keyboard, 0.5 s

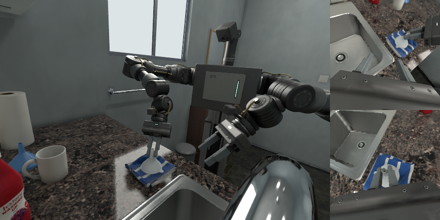R -26 327 507, -12 71 -70, -98 0 18, 16. L 145 261 419, -71 70 -2, -4 0 100, 66. Camera 396, 2 29 96, 100 -7 0

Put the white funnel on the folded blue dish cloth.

R> d1 z24
